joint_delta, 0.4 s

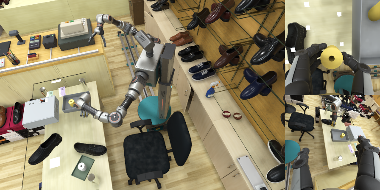R joints 92 25 -46 96 114 -82 45, 557 5 567, -7 81 -59, 83 37 41, 126, tips 0 -75 145, 23 74 147, 0 74 147, -23 74 147. L joints 44 82 -40 98 -106 80 -54, 521 550 207, 30 12 -95, 38 -92 0, 46, tips 0 31 144, 23 -24 145, 0 -33 147, -23 -28 146. Torso joints 552. Base. Camera -309 1166 1631, 21 -54 -81, -95 -30 -5

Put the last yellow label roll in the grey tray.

L596397522482446637527485t500489497i500500500m500512498r500506499 B500500500
